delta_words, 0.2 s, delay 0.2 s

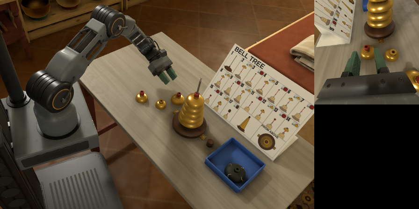R 131 900 973, 62 42 -66, -73 -1 -68, 36. Base. Camera 1734, 6 74 67, 100 -8 0

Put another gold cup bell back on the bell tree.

R right 2 down 13 away 3 tipaway 0 B500500500
